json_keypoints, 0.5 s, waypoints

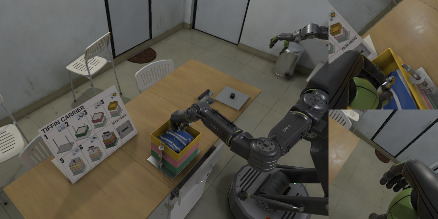R 422 -371 267, 21 -2 -98, 98 0 21, 55, tips 15 12 124, 21 81 126, 4 82 125, -13 82 121, -28 84 110. L 451 484 178, -1 0 -100, -100 -4 1, 1, tips 15 -34 124, 21 -50 125, 4 -50 124, -13 -50 121, -28 -49 109. Base. Camera -43 1105 1058, 50 -52 -69, -71 -71 1
{"right": {"points": [396.5, -368.6, 384.5, 385.6, -370.5, 259.3, 458.7, -370.5, 275.3], "thumb": [14.8, 11.7, 124.2], "index": [20.8, 81.3, 125.5], "middle": [4.1, 81.7, 125.0], "ring": [-12.6, 82.3, 121.4], "little": [-27.9, 84.1, 109.7]}, "left": {"points": [451.7, 483.9, 297.8, 440.4, 483.1, 177.9, 461.2, 484.0, 177.8], "thumb": [15.2, -34.1, 123.8], "index": [20.9, -49.9, 124.9], "middle": [3.7, -50.0, 124.4], "ring": [-12.8, -50.1, 121.2], "little": [-28.0, -49.2, 109.4]}, "base": [0.0, 0.0, 0.000]}

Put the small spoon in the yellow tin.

{"right": {"points": [396.3, -368.8, 384.6, 385.3, -370.6, 259.3, 458.5, -370.6, 275.3], "thumb": [14.8, 11.8, 124.2], "index": [20.8, 81.5, 125.6], "middle": [4.1, 81.2, 125.2], "ring": [-12.6, 82.5, 121.4], "little": [-28.0, 84.3, 109.6]}, "left": {"points": [452.3, 484.0, 273.2, 441.6, 483.3, 153.3, 461.6, 484.1, 153.1], "thumb": [16.2, -48.1, 119.8], "index": [20.1, -43.4, 122.3], "middle": [4.1, -47.7, 123.1], "ring": [-11.8, -48.6, 120.6], "little": [-27.9, -49.2, 109.4]}, "base": [0.0, -0.1, 0.000]}
